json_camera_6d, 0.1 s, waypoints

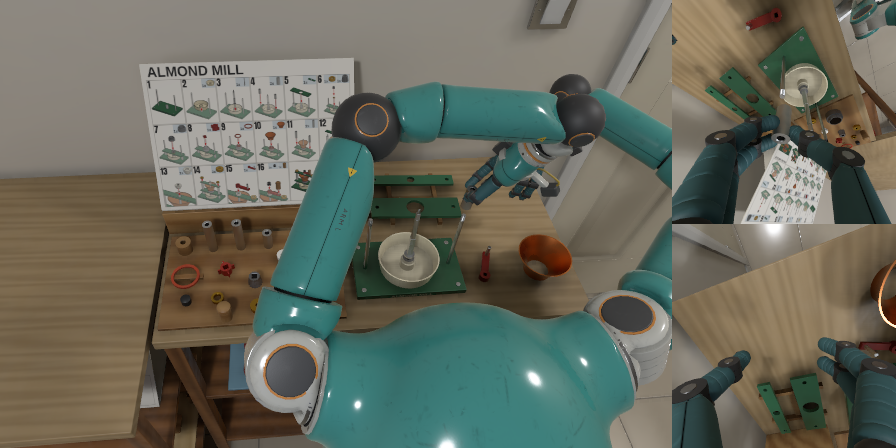R 410 -102 1124, -14 61 78, -18 76 -63, 74, tips 0 -46 145, 12 45 147, -12 45 146. L 247 -58 896, -39 37 84, -56 62 -54, 9, tips 0 12 145, 12 -13 146, -12 -13 146. Base. Camera 890, 2 -64 -77
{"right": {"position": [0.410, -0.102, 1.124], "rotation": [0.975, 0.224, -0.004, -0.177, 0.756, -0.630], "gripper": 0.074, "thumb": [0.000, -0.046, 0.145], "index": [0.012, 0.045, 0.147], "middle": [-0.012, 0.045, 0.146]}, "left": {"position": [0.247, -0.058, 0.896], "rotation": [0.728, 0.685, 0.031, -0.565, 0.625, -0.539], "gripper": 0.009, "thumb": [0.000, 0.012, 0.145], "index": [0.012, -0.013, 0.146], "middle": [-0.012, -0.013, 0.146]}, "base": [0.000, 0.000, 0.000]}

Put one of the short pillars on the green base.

{"right": {"position": [0.410, -0.102, 1.123], "rotation": [0.974, 0.227, -0.011, -0.182, 0.753, -0.632], "gripper": 0.074, "thumb": [0.000, -0.046, 0.145], "index": [0.012, 0.045, 0.147], "middle": [-0.012, 0.045, 0.146]}, "left": {"position": [0.248, -0.049, 0.906], "rotation": [0.730, 0.683, 0.029, -0.566, 0.627, -0.535], "gripper": 0.000, "thumb": [0.000, -0.004, 0.137], "index": [0.012, 0.001, 0.140], "middle": [-0.012, 0.002, 0.140]}, "base": [0.000, 0.000, 0.000]}
